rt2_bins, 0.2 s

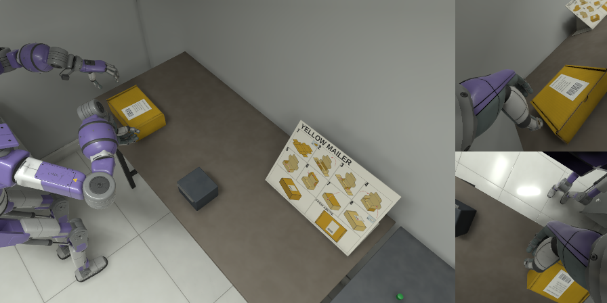R 491 -195 961, 85 -8 -51, -51 4 -86, 14, tips 15 32 124, 21 61 125, 4 62 125, -13 62 121. L 549 127 969, 23 -9 -97, -90 36 -25, 62, tips 15 -8 124, 21 -85 125, 4 -85 125, -13 -86 121. Base. Camera 214 -1077 2026, 38 45 -81, 76 -65 0

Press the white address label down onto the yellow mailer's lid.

0 128 128 128 128 128 128 218 128 128 128 128 128 128 128 128 128 128 128 128 125 140 133 127 127 130 89 128 128 128 128 128 128 128 128 128 128 128 128 128 128 128
